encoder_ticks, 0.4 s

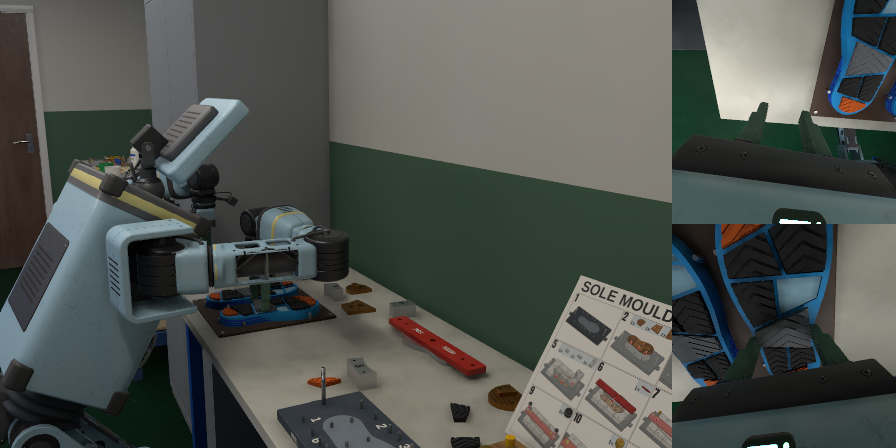R joints 120 22 -86 119 92 -93 -77, 384 -38 42, -1 1 -100, -11 -99 -1, 70. L joints 135 62 -84 134 108 -98 -123, 362 250 124, 0 0 -100, -28 -96 0, 44. Torso joints 357. Base. Camera -315 -1472 584, 53 82 -21, 84 -55 -1
3418,2296,1070,3397,3097,991,1172,70,3585,2757,1090,3573,3274,931,649,44,357,0,0,2048

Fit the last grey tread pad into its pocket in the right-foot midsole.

3412,2297,1066,3397,3090,994,1172,65,3585,2757,1090,3572,3274,931,649,44,357,0,0,2048
